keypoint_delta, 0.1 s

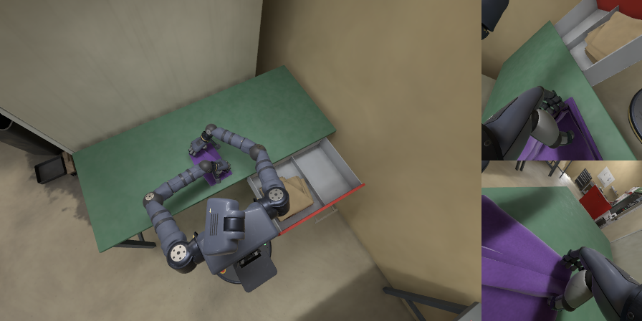R -251 1316 602, -9 99 9, -82 -2 -57, 68, tips 15 5 124, 21 88 125, 4 88 125, -12 89 121, -27 91 109. L -96 1317 462, -6 100 -5, -81 -8 -58, 51, tips 15 -14 125, 21 -81 126, 4 -79 126, -13 -79 122, -27 -81 109. Base. Camera 2183, 1 92 38, 100 -1 0

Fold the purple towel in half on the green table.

R500500500504500503496500497t500500500i500500500m500500500r500500500l500500500 L504502504500499501487501492t500496500i500505500m500504500r500504500l500504500 B500500500
